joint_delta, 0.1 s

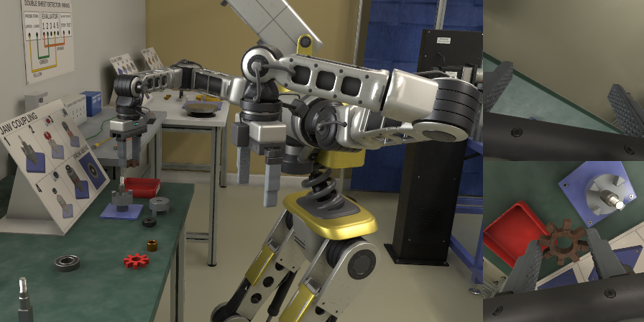R joints 101 63 -99 111 -85 89 -88, 411 -281 922, 0 0 -100, 70 71 0, 52. L joints 7 107 15 124 117 -98 37, 294 348 1043, 0 0 -100, 0 100 0, 110. Torso joints 355. Base. Camera 622 1091 1322, -36 -89 -28, -93 36 5

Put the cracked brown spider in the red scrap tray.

R485590495527476497438490 B500500500
